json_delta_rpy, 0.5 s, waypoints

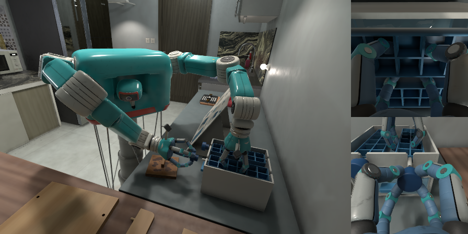R 470 64 108, 80 59 -10, 36 -61 -71, 27, tips 0 -19 121, 19 0 121, 0 22 122, -21 0 122. L 577 160 102, 0 0 -100, -17 -99 0, 41, tips 0 29 122, 30 0 122, 0 -26 121, -26 0 122. Base. Camera 856 -293 504, -74 53 -42, 57 82 4

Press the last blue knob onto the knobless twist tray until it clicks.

{"right": {"position": {"x": 0.4, "y": 0.1, "z": -0.3}, "grip": 0.10, "thumb": {"thumb_x": 0.0, "thumb_y": 13.1, "thumb_z": -7.0}, "index": {"index_x": -20.0, "index_y": 2.0, "index_z": -11.0}, "middle": {"middle_x": -3.0, "middle_y": -26.0, "middle_z": -15.0}, "ring": {"ring_x": 26.0, "ring_y": 2.0, "ring_z": -16.0}}, "left": {"position": {"x": -0.2, "y": 0.3, "z": -2.2}, "rotation": {"roll": 0.1, "pitch": 0.1, "yaw": -0.1}, "grip": 0.21, "thumb": {"thumb_x": 0.0, "thumb_y": -25.0, "thumb_z": -11.9}, "index": {"index_x": -36.2, "index_y": 0.0, "index_z": -21.4}, "middle": {"middle_x": 0.0, "middle_y": 30.4, "middle_z": -17.7}, "ring": {"ring_x": 31.5, "ring_y": 0.0, "ring_z": -18.6}}}
